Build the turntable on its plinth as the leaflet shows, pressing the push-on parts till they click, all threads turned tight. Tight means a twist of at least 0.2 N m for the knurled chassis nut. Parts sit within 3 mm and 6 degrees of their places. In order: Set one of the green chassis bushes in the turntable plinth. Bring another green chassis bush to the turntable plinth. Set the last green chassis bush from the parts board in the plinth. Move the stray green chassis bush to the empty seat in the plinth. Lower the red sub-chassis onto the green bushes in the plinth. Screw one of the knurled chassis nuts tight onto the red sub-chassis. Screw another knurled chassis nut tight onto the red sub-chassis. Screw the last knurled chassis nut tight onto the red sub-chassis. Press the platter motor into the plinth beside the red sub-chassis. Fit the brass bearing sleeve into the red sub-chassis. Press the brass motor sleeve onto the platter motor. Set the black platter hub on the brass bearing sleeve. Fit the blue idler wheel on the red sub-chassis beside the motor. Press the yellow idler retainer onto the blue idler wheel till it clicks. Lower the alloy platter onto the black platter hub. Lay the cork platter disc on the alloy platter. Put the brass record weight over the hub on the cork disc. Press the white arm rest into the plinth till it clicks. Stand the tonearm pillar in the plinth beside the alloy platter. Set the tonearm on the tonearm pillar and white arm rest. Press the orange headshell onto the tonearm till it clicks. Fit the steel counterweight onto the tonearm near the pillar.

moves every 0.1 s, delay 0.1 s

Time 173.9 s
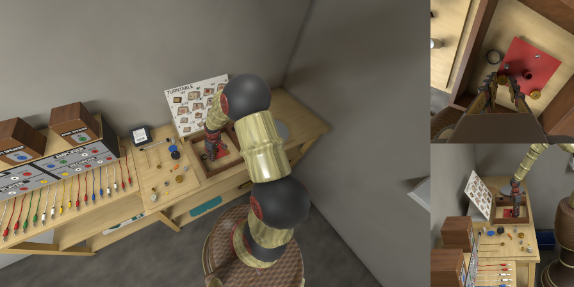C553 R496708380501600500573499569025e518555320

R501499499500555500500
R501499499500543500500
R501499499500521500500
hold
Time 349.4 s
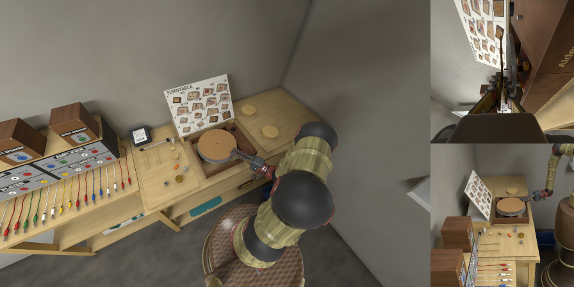C553 R528695378416501555501600500003e575592321

R499499498498500497500
R500500499499500498500
R500500499
R500500499
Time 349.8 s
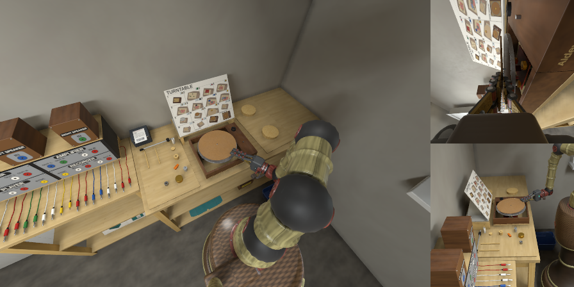C553 R528695378417506555505600497003e574590321

R500500499
hold
hold
hold
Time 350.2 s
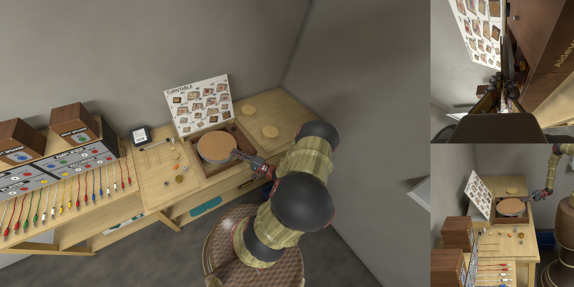C553 R528696378417506555505600497003e574590321

R499497498500500499510
R499497498500500499506
R500496499
R500497499
